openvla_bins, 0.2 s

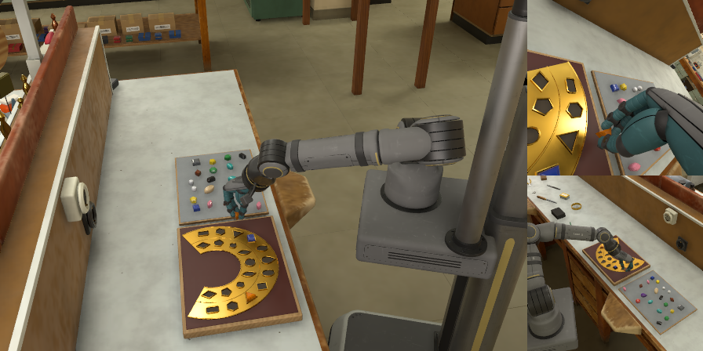R -59 85 1207, 3 82 58, -74 -37 56, 5, tips 13 29 105, 20 47 106, 5 45 106. Base. Camera 808, -3 -82 -57

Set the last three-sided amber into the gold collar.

127 140 118 128 140 137 1 128 128 128 128 128 128 128 128 128 128 128 128
